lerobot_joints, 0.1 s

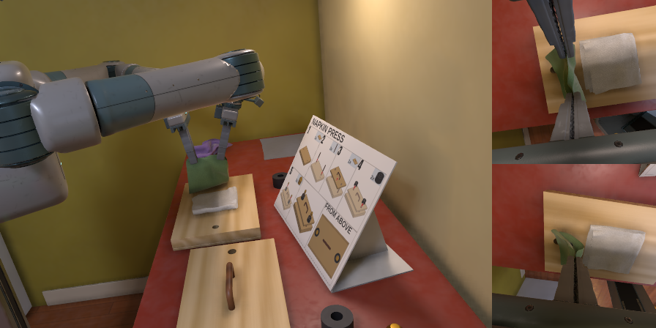R joints 91 4 -100 70 -66 79 -87, 599 99 151, -29 18 -94, -52 -85 0, 3. L joints 87 40 -92 124 80 -84 53, 521 145 151, 11 -6 -99, -52 -85 -1, 3. Torso joints 750. Base. Camera 77 -953 565, 47 81 -36, 83 -54 -14
{"right_j1.pos": 90.8, "right_j2.pos": 4.0, "right_j3.pos": -99.6, "right_j4.pos": 69.7, "right_j5.pos": -65.9, "right_j6.pos": 79.3, "right_j7.pos": -86.7, "right_grip.pos": 2, "left_j1.pos": 87.0, "left_j2.pos": 40.0, "left_j3.pos": -92.3, "left_j4.pos": 123.7, "left_j5.pos": 79.5, "left_j6.pos": -83.7, "left_j7.pos": 53.0, "left_grip.pos": 2, "t1.pos": 749.5, "forward.pos": 0.0, "left.pos": 0.0, "turn_left.pos": 0.0}

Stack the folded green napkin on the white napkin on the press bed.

{"right_j1.pos": 90.7, "right_j2.pos": 7.6, "right_j3.pos": -99.3, "right_j4.pos": 75.0, "right_j5.pos": -66.9, "right_j6.pos": 76.7, "right_j7.pos": -85.9, "right_grip.pos": 3, "left_j1.pos": 87.3, "left_j2.pos": 37.2, "left_j3.pos": -93.0, "left_j4.pos": 124.6, "left_j5.pos": 78.2, "left_j6.pos": -85.7, "left_j7.pos": 56.6, "left_grip.pos": 0, "t1.pos": 749.5, "forward.pos": -0.1, "left.pos": 0.0, "turn_left.pos": 0.0}
